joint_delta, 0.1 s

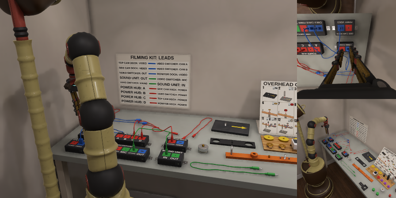R joints -46 6 13 90 -1 68 38, 422 400 1002, 5 2 -100, -16 99 1, 21. Torso joints 26. Base. Camera -564 -446 1489, 86 40 -33, 41 -91 -4

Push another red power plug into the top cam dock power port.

R555502494493517534378500
